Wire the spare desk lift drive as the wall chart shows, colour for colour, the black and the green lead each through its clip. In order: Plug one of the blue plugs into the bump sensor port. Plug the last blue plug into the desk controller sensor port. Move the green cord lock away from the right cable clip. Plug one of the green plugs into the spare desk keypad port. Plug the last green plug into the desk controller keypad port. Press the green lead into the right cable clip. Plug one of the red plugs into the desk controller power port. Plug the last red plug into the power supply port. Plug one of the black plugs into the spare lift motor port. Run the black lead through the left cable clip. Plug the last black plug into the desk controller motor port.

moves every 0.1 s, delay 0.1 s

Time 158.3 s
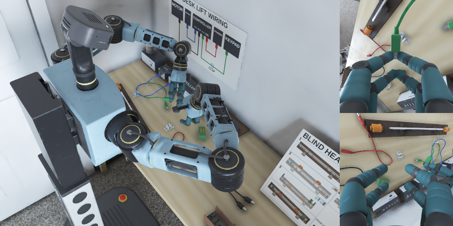C547 R514734467469585542469449580028t519478631i519522631m481522631r481478631e537684367 L508752505490586451519550584001t518507630i519490631m481495630r481505630e440692549

R472507544516509511500 L521489485477468500500
R479516538e511505527 L518491487479472499500
R485522531e510504531 L515492489483477498500
R490518521 L509495493489484498500
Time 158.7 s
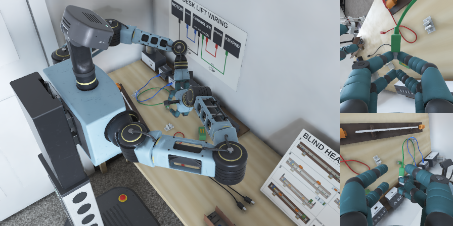C547 R506736481464574557483435574028t519478631i519522631m481522631r481478631e540686374 L515748500508572431492569572001t518507630i519490631m481495630r481505630e437697550

hold
hold
R499501500501500500500
hold
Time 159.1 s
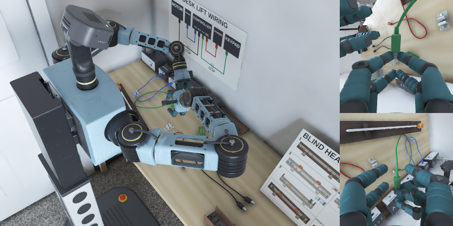C547 R504739485464573558484434573028t519478631i519522631m481522631r481478631e542686380 L517747498516567428485574566001t518507630i519490631m481495630r481505630e434699552

hold
R499500500 Lt500479488i500536474
hold
hold
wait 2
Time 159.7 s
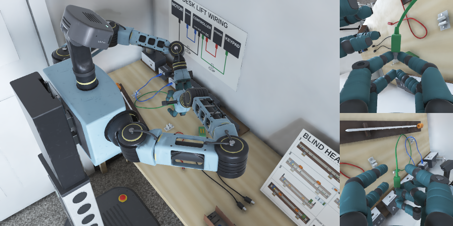C547 R504740485464572559484433573028t519478631i519522631m481522631r481478631e542687380 L517747498517567428485574566001t518507630i519490631m481495630r481505630e434699552

hold
R499506506503500499500
R499513512505500498500
R498516515506500498500
R497516515
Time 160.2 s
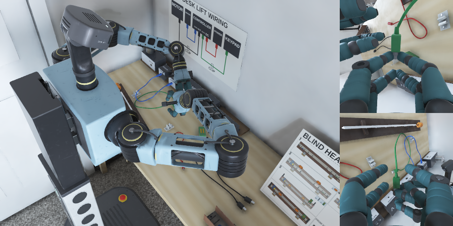C547 R504742488464571561483431571028t519478631i519522631m481522631r481478631e542687381 L517747498517567428485574566001t518507630i519490631m481495630r481505630e434699552

R496514513
R496512510
R497508507
hold
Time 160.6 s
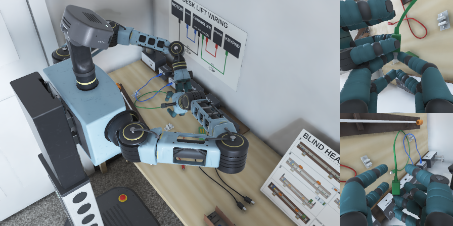C547 R503746492465570563483429569028t519478631i519522631m481522631r481478631e543689385 L517747498517567428485574566001t518507630i519490631m481495630r481505630e434699552

hold
hold
hold
Rt500505500i500494500m500494500r500506500
hold
